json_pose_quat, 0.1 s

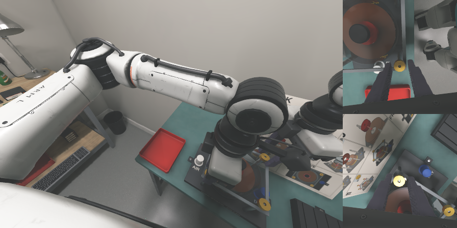R 388 -240 1005, 0 0 -100, -99 -16 0, 36. L 290 -59 1004, 0 0 -100, -98 18 0, 35. Base. Head 15 45. Camera 149 20 1364, 69 18 -71, 25 -97 0
{"right": {"position": [0.388, -0.240, 1.005], "rotation": [0.001, -0.760, 0.650, -0.001], "gripper": 0.036}, "left": {"position": [0.290, -0.059, 1.004], "rotation": [0.001, 0.641, -0.767, -0.001], "gripper": 0.035}, "base": [0.000, 0.000, 0.000], "head": [0.255, 0.783]}

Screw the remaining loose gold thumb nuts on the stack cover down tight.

{"right": {"position": [0.381, -0.252, 1.023], "rotation": [0.000, -0.779, 0.628, 0.000], "gripper": 0.040}, "left": {"position": [0.293, -0.039, 1.024], "gripper": 0.040}}
